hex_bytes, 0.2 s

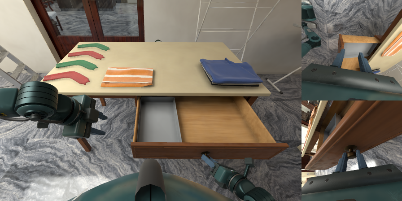R 245 586 232, -33 51 79, 83 56 -1, 27. L -164 375 261, 30 89 34, 0 -35 94, 42. Base. Head 0 45. Camera 642, 0 70 71, 100 0 0

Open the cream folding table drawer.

7CF7F67CB800800800FFF8008008008008008009EC800800800800800
